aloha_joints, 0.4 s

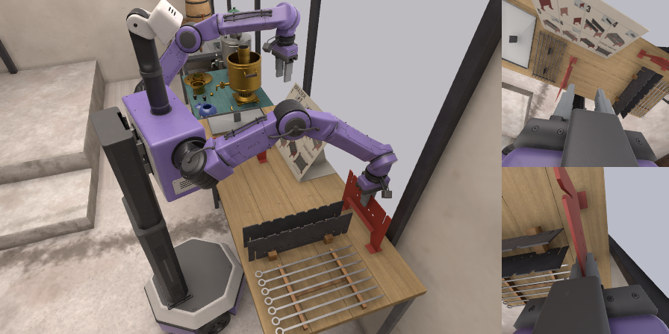R joints 123 16 -18 66 26 -66 -86, 579 -467 146, 0 1 -100, 97 -24 0, 7. L joints 146 -12 34 49 29 -117 73, 527 -12 458, 0 0 -100, 0 -100 0, 40. Torso joints 734. Base. Camera -134 -893 991, 37 64 -67, 85 -52 -3
[2.540, -0.211, 0.599, 0.862, 0.510, -2.049, 1.279, 0.43, 2.154, 0.278, -0.318, 1.159, 0.462, -1.153, -1.500, 0.08, 0.734, 0.000, 0.000, 0.000]

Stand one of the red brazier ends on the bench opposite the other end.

[2.546, -0.209, 0.599, 0.873, 0.507, -2.040, 1.275, 0.43, 2.304, 0.246, -0.361, 1.152, 0.504, -1.337, -1.428, 0.00, 0.735, 0.000, 0.000, 0.000]
